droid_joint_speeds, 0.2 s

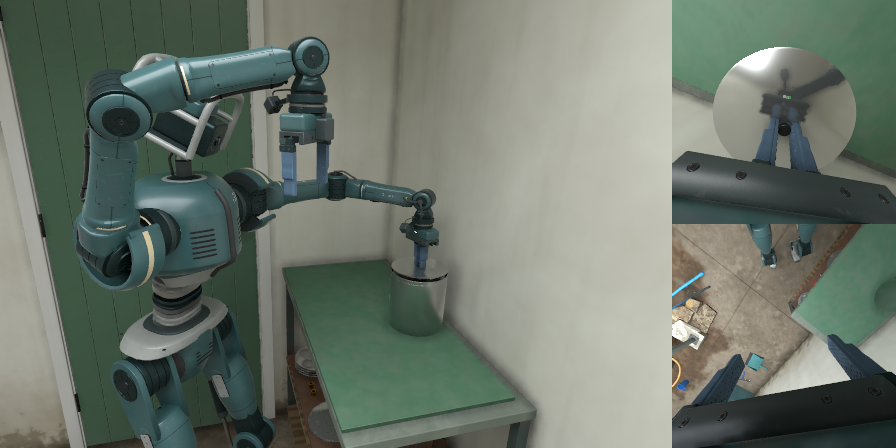R joints 154 14 -124 72 -30 102 -135, 407 -89 1385, 0 0 -100, 0 100 0, 110. L joints 90 66 -93 69 -88 86 -127, 502 501 1026, 3 -3 -100, -77 64 -4, 16. Torso joints 470. Base. Camera 753 -737 1536, -39 87 -30, 91 41 2

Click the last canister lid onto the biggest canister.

[0.00, 0.00, 0.00, 0.01, 0.00, 0.00, 0.00, 0.00, -0.02, 0.02, 0.00, 0.03, 0.00, -0.02, 0.01, 1.00, 0.000, 0.000, 0.000, 0.00]
